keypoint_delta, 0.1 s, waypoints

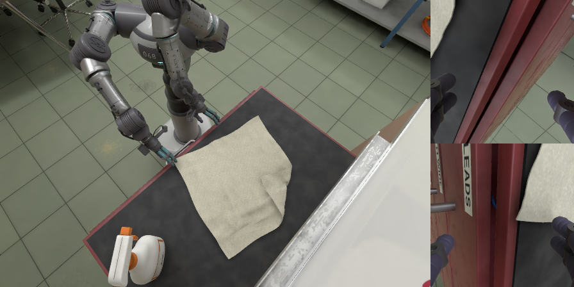R -153 694 268, 46 82 -33, 67 -57 -48, 67, tips 0 -40 96, 8 39 97, -8 39 97. L -16 691 411, 48 85 -21, -78 52 34, 64, tips 0 38 96, 8 -37 97, -8 -37 97. Camera 1609, 1 91 42, 100 -1 0

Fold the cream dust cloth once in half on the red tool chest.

R515510505497503502503497498t500499500i500501500m500501500 L500499500495503501503499498t500500500i500500500m500500500
